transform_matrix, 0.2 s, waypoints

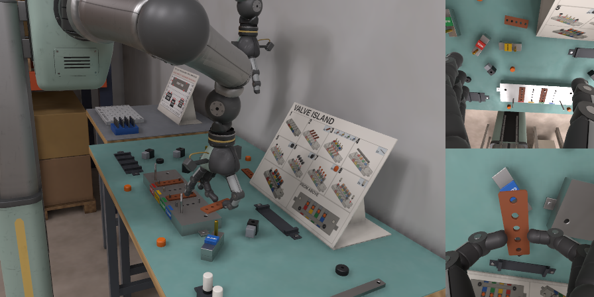R 312 -380 112, 0 0 -100, -29 96 0, 21, tips 0 -23 129, 23 91 138, 0 16 131, -23 96 135. L 559 -20 319, 0 0 -100, 0 -100 0, 126, tips 0 76 145, 23 -74 147, 0 -74 147, -23 -74 147. Base. Camera -54 -1141 534, 41 85 -32, 90 -42 4
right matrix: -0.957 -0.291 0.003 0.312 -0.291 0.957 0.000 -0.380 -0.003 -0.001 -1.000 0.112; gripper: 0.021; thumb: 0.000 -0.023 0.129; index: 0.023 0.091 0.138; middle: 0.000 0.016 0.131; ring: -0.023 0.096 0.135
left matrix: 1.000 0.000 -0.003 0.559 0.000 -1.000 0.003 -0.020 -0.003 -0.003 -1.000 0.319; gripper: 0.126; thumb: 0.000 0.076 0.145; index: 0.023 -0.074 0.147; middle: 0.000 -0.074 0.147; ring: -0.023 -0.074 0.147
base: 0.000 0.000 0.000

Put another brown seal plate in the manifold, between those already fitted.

right matrix: -0.975 -0.223 0.002 0.312 -0.223 0.975 -0.001 -0.319 -0.002 -0.002 -1.000 0.113; gripper: 0.007; thumb: 0.000 -0.021 0.128; index: 0.023 0.092 0.138; middle: 0.000 0.012 0.129; ring: -0.023 0.097 0.135
left matrix: 1.000 -0.001 -0.001 0.559 -0.001 -1.000 0.001 -0.020 -0.001 -0.001 -1.000 0.319
